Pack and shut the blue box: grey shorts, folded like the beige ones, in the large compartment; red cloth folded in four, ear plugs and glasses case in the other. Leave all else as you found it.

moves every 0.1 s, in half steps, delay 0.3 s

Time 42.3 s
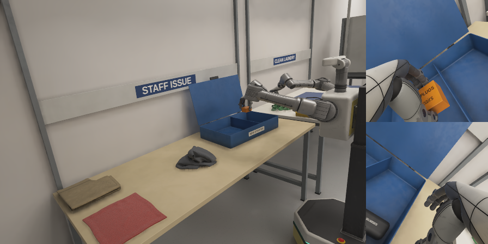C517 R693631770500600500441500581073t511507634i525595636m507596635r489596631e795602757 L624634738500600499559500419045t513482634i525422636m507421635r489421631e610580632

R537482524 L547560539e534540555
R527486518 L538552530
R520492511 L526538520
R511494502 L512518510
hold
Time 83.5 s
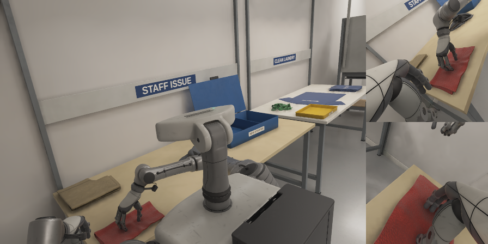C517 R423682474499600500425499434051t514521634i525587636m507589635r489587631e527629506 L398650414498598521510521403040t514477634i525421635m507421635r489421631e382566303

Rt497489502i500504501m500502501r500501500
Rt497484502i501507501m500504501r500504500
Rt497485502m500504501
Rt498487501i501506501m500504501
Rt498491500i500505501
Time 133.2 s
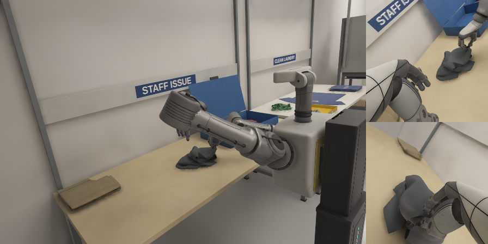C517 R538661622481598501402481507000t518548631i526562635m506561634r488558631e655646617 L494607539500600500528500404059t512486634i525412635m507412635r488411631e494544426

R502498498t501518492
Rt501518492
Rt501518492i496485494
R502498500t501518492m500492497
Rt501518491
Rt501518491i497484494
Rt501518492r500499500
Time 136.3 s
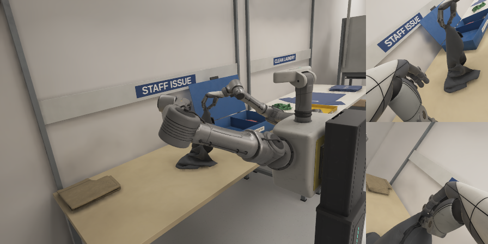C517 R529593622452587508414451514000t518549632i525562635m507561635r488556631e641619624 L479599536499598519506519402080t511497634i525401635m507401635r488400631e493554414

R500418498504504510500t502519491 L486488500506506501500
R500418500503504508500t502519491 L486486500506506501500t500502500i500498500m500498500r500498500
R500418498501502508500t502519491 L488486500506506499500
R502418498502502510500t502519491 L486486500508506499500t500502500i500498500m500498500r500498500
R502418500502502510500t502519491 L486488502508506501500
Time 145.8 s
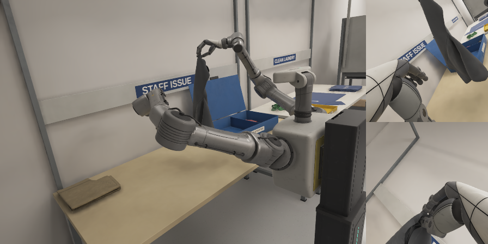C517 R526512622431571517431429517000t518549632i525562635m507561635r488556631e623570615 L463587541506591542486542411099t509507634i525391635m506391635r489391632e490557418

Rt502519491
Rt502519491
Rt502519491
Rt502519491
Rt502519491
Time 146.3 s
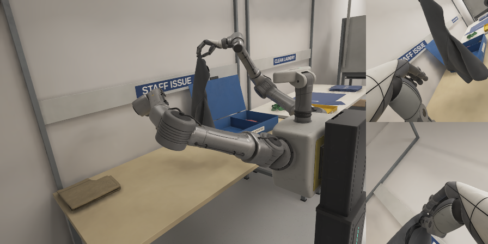C517 R526512622431571517431429517000t518549632i525562635m507561635r488556631e623570615 L463587541506591542486542411099t509507634i525391635m506391635r489391632e490557418

Rt502519491
Rt502519491
Rt502519491
Rt502519491
Rt502519491
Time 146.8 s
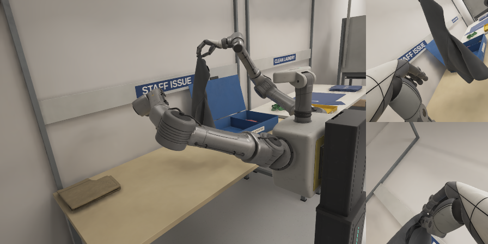C517 R526512622431571517431429517000t518549632i525562635m507561635r488556631e623570615 L463587541506591542486542411099t509507634i525391635m506391635r489391632e490557418

Rt502519491
Rt502519491
Rt502519491
Rt502519491
Rt502519491
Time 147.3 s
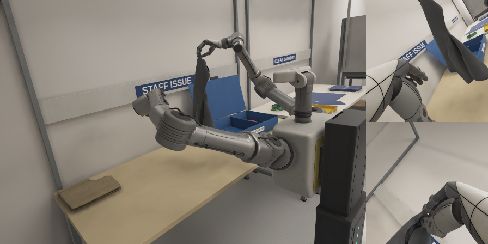C517 R526512622431571517431429517000t518549632i525562635m507561635r488556631e623570615 L463587541506591542486542411099t509507634i525391635m506391635r489391632e490557418

Rt502519491
Rt502519491
Rt502519491
Rt502519491
Rt502519491
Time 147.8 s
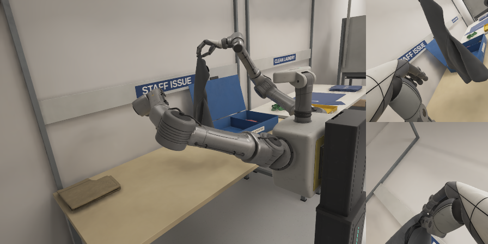C517 R526512622431571517431429517000t518549632i525562635m507561635r488556631e623570615 L463587541506591542486542411099t509507634i525391635m506391635r489391632e490557418

Rt502519491
Rt502519491
Rt502519491
Rt502519491
Rt502519491
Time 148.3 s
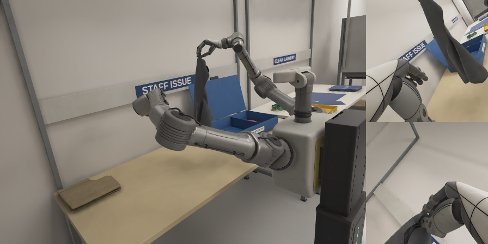C517 R526512622431571517431429517000t518549632i525562635m507561635r488556631e623570615 L463587541506591542486542411099t509507634i525391635m506391635r489391632e490557418

Rt502519491
Rt502519491
Rt502519491
Rt502519491
Rt502519491
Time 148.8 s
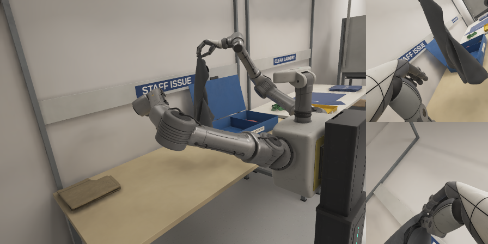C517 R526512622431571517431429517000t518549632i525562635m507561635r488556631e623570615 L463587541506591542486542411099t509507634i525391635m506391635r489391632e490557418

Rt502519491
Rt502519491
Rt502519491
Rt502519491
Rt502519491
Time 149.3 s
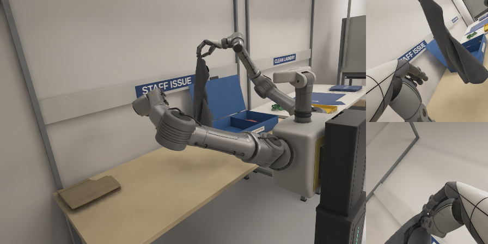C517 R526512622431571517431429517000t518549632i525562635m507561635r488556631e623570615 L463587541506591542486542411099t509507634i525391635m506391635r489391632e490557418

Rt502519491
Rt502519491
Rt502519491
R503498495t502519491 L501498496
R493498483t502519491 L493498483498500500500
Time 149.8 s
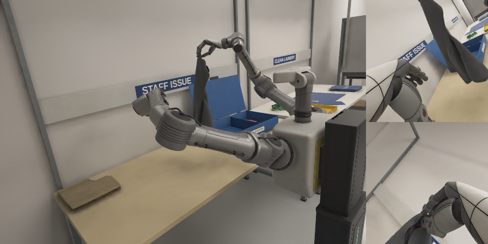C517 R526512622431571517431429517000t518549632i525562635m507561635r488556631e623570615 L463587541506591542486542411099t509507634i525391635m506391635r489391632e490557418

R478500469t502519491 L480498469496500501500
R463502450t502519491 L465498451494498501500
R453504437t502519491 L455500439494498501500
R450508432t502519491 L452498433494498501500
R450510435t502519491 L454500435492498501500e502504489
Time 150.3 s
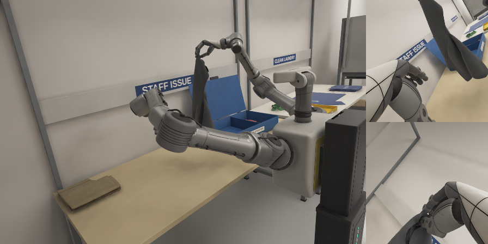C517 R523513618431571517431429517000t518549632i525562635m507561635r488556631e621570615 L460587537506591540486541410099t509507634i525391635m506391635r489391632e490558416

R453512439t502519491 L459500440490500502500e501500496
R455512441t502519491 L462500446490500502500e502500498
R455514441t502519491 L463500448492498501500
R455514441t502519491 L463500448492498501500
R456516443t502519491 L465502449492498501500
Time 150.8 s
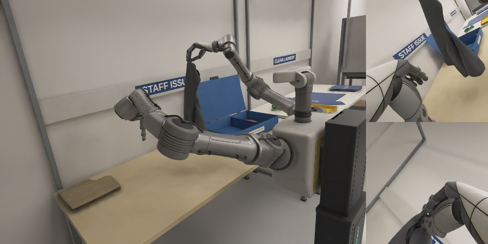C517 R510515602432571517431430517000t518549632i525562635m507561635r488556631e610569609 L448588521505593535487536407099t509507634i525391635m506391635r489391632e491561411

R456516447t502519491 L468502453492498501500
R457516449t502519491 L470500456492498501500
R457516451t502519491 L472500458490498502500
R457520449500500500500t502519491 L474504458492498501500
R454522447t502519491 L472504458492498501500
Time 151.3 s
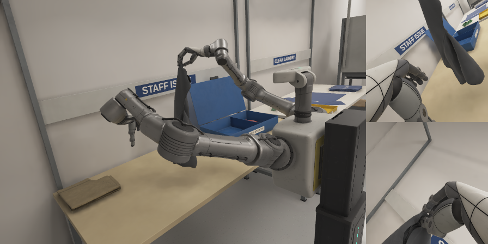C517 R497520587432571517431430517000t518549632i525562635m507561635r488556631e599570602 L438589507504596529488529405099t509507634i525391635m506391635r489391632e492562409

R450524444500500498500t502519491 L472504458494498501500
R450526444t502519491 L473504460494498501500
R452528445500500498500t502519491e463504460 L475506462492498501500
R455530449t502519491e465506461 L478506465492498501500e496492515
R458532455t502519491e468510465 L480506469494496501500
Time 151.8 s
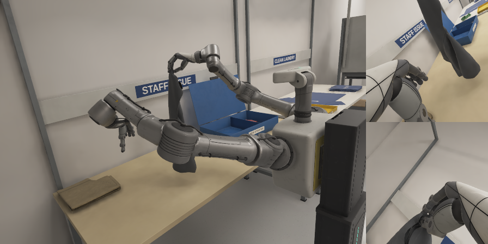C517 R482527572433572517430431517000t518549632i525562635m507561635r488556631e589571593 L429591494503597523490523403099t509507634i525391635m506391635r489391632e491563409

R464534457500500498500t502519491e472512468 L483504472494496501500
R472536466t502519491e484504480 L488506478492498501500
R482536477500500498500t502519491e495502493 L493506485492498501500
R494536491t502519491e498510502 L499504492
R504538499498498498500t502519491 L504504497496498501500
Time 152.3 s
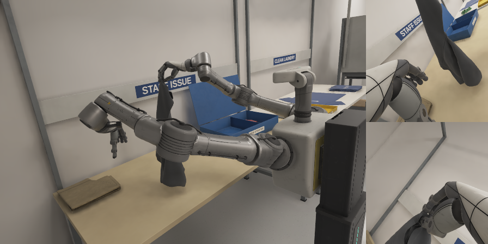C517 R469537559434574516428432517000t518549632i525562635m507561635r488556631e581572584 L422593485502599517493517402099t509507634i525391635m506391635r489391632e491562411

R513542506t502519491 L504504499496500501500
R518544511500500498500t502519491e499546516 L504502501496500501500
R523548518500500498500t502519491 L504502501
R528548520499500496500t502519491 L504504499498500502500
R530550521t502519491 L504504499498500500500
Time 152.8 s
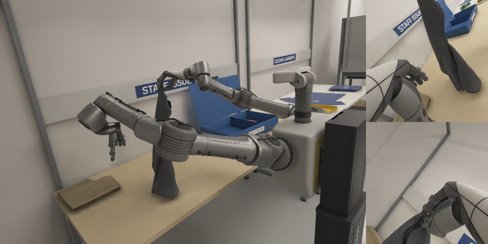C517 R468548558435575516427434518000t518549632i525562635m507561635r488556631e581577586 L421595484501599513493513401099t509507634i525391635m506391635r489391632e491563411

R530550519499500496500t502519491 L506502499496500501500
R530554523497500496500t502519491 L506504501
R531554525497500494500t502519491 L506504501498498500500
R533556525t502519491 L506504501
R535558526499500494500t502519491 L506502501
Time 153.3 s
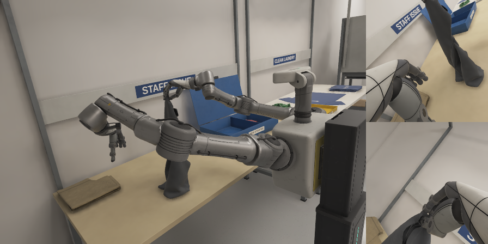C517 R475562563437576516426435518000t518549632i525562635m507561635r488556631e584589594 L421597484501599510493510401099t509507634i525391635m506391635r489391632e490563412

R539560528499500494500t502519491 L507502503498500500500
R542560531499500494500t502519491e538542532 L509504505
R542562533499500494500t502519491e544544533 L509504505498498500500
R544562533499500494500t502519491e542542529 L509504503
R544562533497500494500t502519491 L509502505498498500500
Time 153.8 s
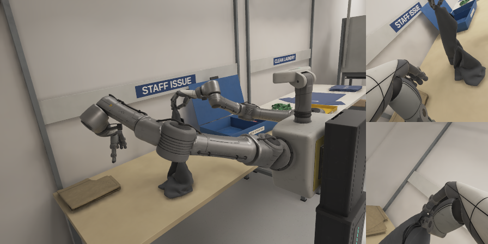C517 R482577570440579515424438519000t518549632i525562635m507561635r488556631e592602602 L421598484501600509494509401099t509507634i525391635m506391635r489391632e490563411

R545562535497500494500t502519491 L509502505
R545560535499500494500t502519491 L511502506498498502500
R546560533499500494500t502519491 L511504504
R546560533499500494500t502519491 L511504504498500500500
R544558533499500494500t502519491 L511504504498500500500t500499500i500501500m500501500r500501500
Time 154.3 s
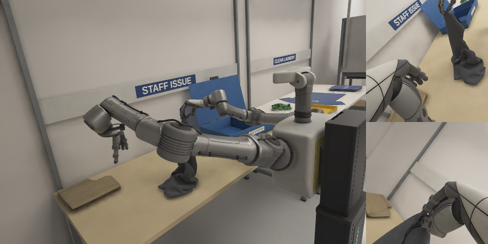C517 R494596580444582514421442520000t518549632i525562635m507561635r488556631e604614610 L423600486501600507496507400099t509507634i525391635m506391635r489391632e491563411

R542558533499500494500t502519491 L509504507498498500500t500497501i500503501
R540556532497500494500t502519491e551526514 L509502505498498500500t500491501i500505501m500503500r500503500
R540554530497500494500t502519491e553526513 L511502504498498500500t500498500i500503500m500503500
R542552529499500494500t502519491 L511504506498498500500t499501500i500499500m500501500r500504500
R542552529499498494500t502519491 L511504506498498500500t499494500i500504500m500503500r500504500
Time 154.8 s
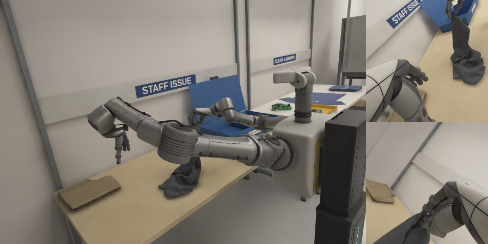C517 R505612589448584513418446520000t518549632i525562635m507561635r488556631e618626616 L424602487500600505497505400096t509505634i525393636m506392635r489392632e491564410

R540550532499500494500t502519491 L511504506498498500500t500500499i500502500m500503500r500502500
R540550532499500494500t502519491 L511504506498498500500t501497499m500505500r500504500
R540550530499500494500t502519491 L511504506498498500500t501498499i500502499m500505500r500504500
R540550530t502519491 L511504506498498500500t500498499m500505500r500504500
R540548530497500496500t502519491 L511504506498498500500t500497500i500504500m500505500r500504500
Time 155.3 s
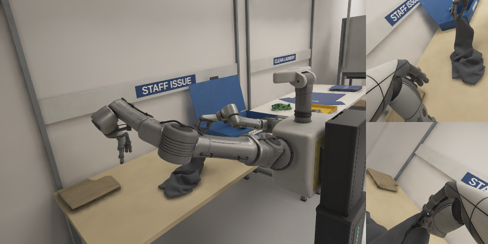C517 R515626597452587512416451521000t518549632i525562635m507561635r488556631e633634618 L426604489500600503499503400086t510499635i525398636m506397635r489397632e491564409

R538546530497500494500t502519491 L512504508498498500500t501497500i500505500m500505500r500504500
R538546530499500494500t502519491 L512504508498498500500t501495500i500505500m500505500r500504500
R539546528499500496500t502519491 L512504508498498500500i500504500m500505500r500505500
R537544528499500496500t502519491 L513504506t501496500i500505500m500505500r500505500
R530534523499500496500t502519491 L511502504498498500500t501496500i500505500m500504500r500505500
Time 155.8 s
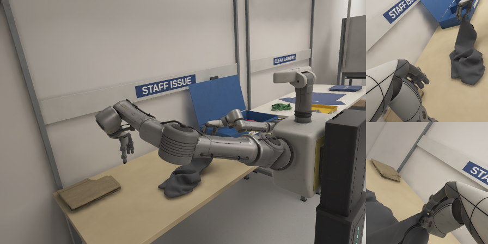C517 R525640605456589510413455521000t518549632i525562635m507561635r488556631e647640619 L428606491500600501501501400075t511495634i524404635m506405635r489404632e492564408

R523524516499500496500t502519491 L509500503t501496500i500505500
Rt502519491 Lt500498500i500501500
Rt502519491 L504498501t500490500i500505500m500503500
R502498500t502519491 Lt500499500i500501500m500501500
Rt502519491 Lt500492500i500505500m500502500
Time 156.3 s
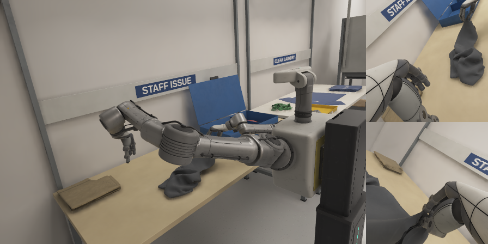C517 R533650611459591510412458521000t518549632i525562635m507561635r488556631e658642618 L430607492500600500502500400062t512489634i524411635m506411635r489411632e492564408

Rt502519491 Lt499503500i500498500m500499500
Rt502519491
Rt502519491
R502498500t502519491
Rt502519491
Rt502519491
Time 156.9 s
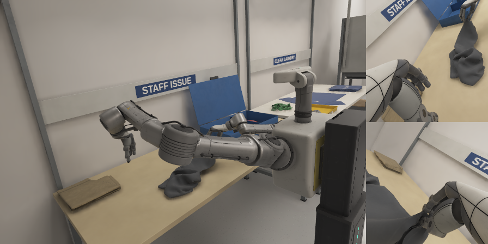C517 R533650611459591510412458522000t518549632i525562635m507561635r488556631e658642618 L430607492500600500502500400057t513485634i524412635m506412635r489411632e492564408

Rt502519491
Rt502519491 Li500501500
R507504503t502519491 L506504509500496500500
R512514508500500498500t502519491 L510514523500490500500t500499500i501500500
R519530517499500494500t502519491 L515530538500482500500t500498500i500501500m500501500r500502500
R526542522496500490500t502519491e523490502 L519544552500476502500t500493500i500503500m500502500r500503500e496494511
R528546524496500489500t502519491 L522552559500472502500t500499500i500502500r500501500
R528544524496500489500t502519491 L523550561500470502500t500496500i500503500m500502500r500503500
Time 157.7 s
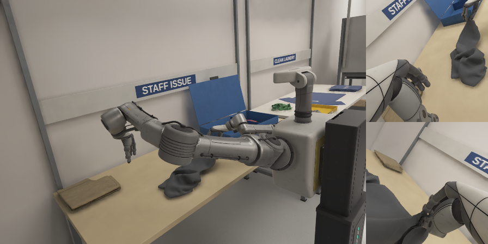C517 R533650612460591510412458522000t518549632i525562635m507561635r488556631e659643618 L430608493500600500504500400059t512487634i524412635m506412635r489411632e491564408

R526538522498500488500t502519491 L521548553500468500500t500491498i500506499m500504499
R521530517498500488500t502519491 L521542549502470502500t500499500i500501500m500501500r500503500
R514518512498500488500t501514494i497487495m499493497 L517536542502474502500t500495500i500503500m500503500
R510508508499500492500t500509497i498489497m499495498 L516530536502478502500t499504501i500499501
R507500505499500494500t500507497i498491497 L515526530502482502500m500501500r500501500
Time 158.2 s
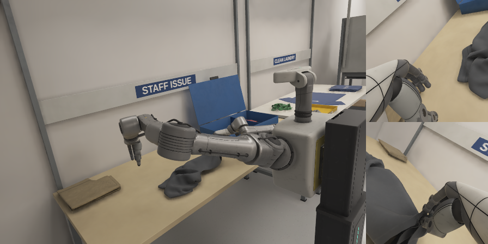C517 R540663618469595507408468522000t518549632i525562635m507561635r488556631e665641618 L435622509501600499531499405049t514480634i525416635m506415635r489415632e490563412

R506498501t499501500i499494498m500498499r500503500 L515524526502488502500t500502500i500501500m500501500r500502500
R504496501t498492502i500501499m500503500r500508500 L514520522500490500500i500501500r500501500
R504498501t498491502i500502500r500506500 L514518520500490500500r500501500
R504498501500500498500t498490502i500504500m500504500r500506500 L511516518500490502500
R504498499i500504500 L509514519500490502500i500501500
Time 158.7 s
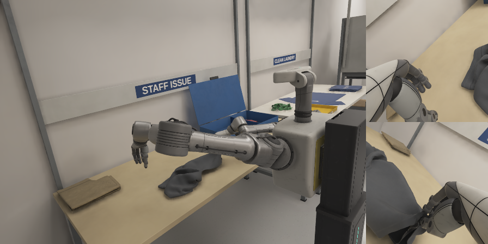C517 R542666620476597506406475523000t518547632i525561636m506560635r488556631e666638620 L438630518500600500548500412048t513481634i525417636m506417635r489417632e488563417

R504496499t499496500i500503500m500503500r500504500 L509514517500492500500m500501500r500501500
R504496499500500498500i500502500 L511514516502492500500m501500500
Rt500498499i500502500m500503500r500503500 L511512514502490500500t500499500m500501500r500501500
R504496497t500498500i500502500 L509512515500490500500t500499500i500501500
R506496499500500498500t500497500i500503500m500503500r500503500 L509512515500490500500t500498500i500502500r500501500
